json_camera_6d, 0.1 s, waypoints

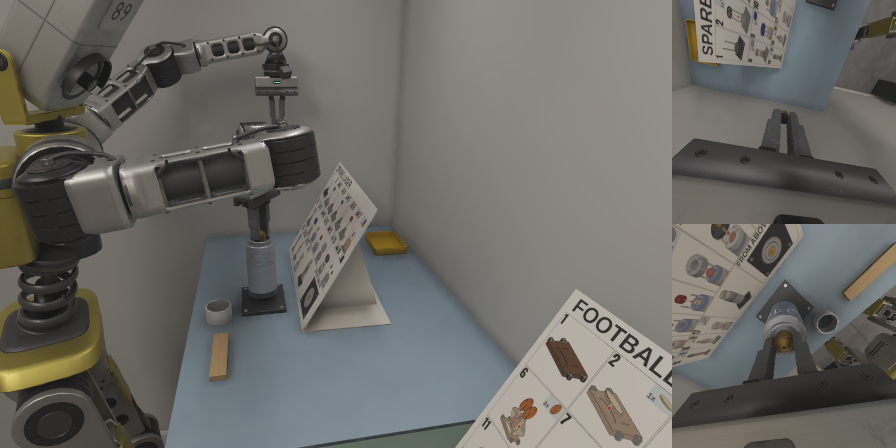R -168 17 966, 0 93 35, -42 32 -85, 25. L -159 -275 1186, -1 93 35, -98 6 -17, 10. Base. Camera 1397, 1 -93 -35
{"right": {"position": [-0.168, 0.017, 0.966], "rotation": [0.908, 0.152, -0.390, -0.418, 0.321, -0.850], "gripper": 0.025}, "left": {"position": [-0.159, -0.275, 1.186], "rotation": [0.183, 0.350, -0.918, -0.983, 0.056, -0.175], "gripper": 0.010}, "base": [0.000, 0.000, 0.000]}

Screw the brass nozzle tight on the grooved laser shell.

{"right": {"position": [-0.169, 0.017, 0.965], "rotation": [0.913, 0.149, -0.380, -0.409, 0.325, -0.853], "gripper": 0.036}, "left": {"position": [-0.159, -0.275, 1.186], "rotation": [0.180, 0.350, -0.919, -0.984, 0.055, -0.172], "gripper": 0.000}, "base": [0.000, 0.000, 0.000]}
